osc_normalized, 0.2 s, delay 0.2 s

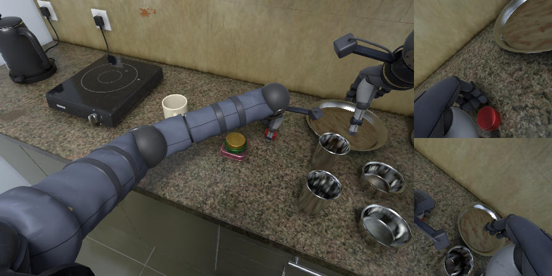R 599 -121 213, 0 0 -100, 100 0 0, 96, tips 15 -12 123, 21 106 124, 4 106 125, -13 107 122, -28 104 102. L 679 34 20, -1 0 -100, -100 0 1, 56, tips 15 -11 124, 21 -82 125, 4 -83 125, -12 -82 122, -27 -82 111. Camera 125 30 532, 64 26 -73, 38 -93 0

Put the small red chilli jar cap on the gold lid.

[0.000, 0.000, 0.000, 0.000, 0.000, 0.000, -1.00, 0.000, 0.000, 0.000, 0.000, 0.000, 0.000, 0.000, 0.000, 0.000, 0.000, 0.000, 0.000, 0.000, 0.000, 0.000, 0.001, 0.001, -0.004, 0.000, 0.000, 0.000, -0.02, -0.002, 0.014, 0.000, 0.000, -0.008, 0.000, 0.000, 0.008, 0.000, 0.000, 0.000, 0.000, 0.000, 0.000, 0.000]
